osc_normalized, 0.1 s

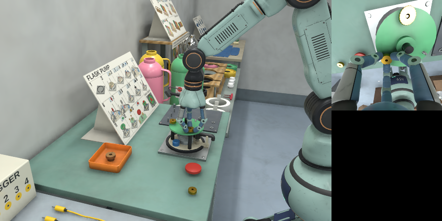R 387 38 103, 0 0 -100, -63 -78 0, 20, tips 0 -18 146, 14 9 146, -16 9 147. Base. Camera 222 915 568, 26 -87 -41, -96 -29 1

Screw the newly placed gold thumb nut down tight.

[-0.002, 0.004, 0.004, -0.002, 0.008, -0.236, 0.74, 0.000, -0.025, 0.006, 0.025, 0.019, 0.013, -0.026, 0.020, 0.013, 0.000, 0.000, 0.000]
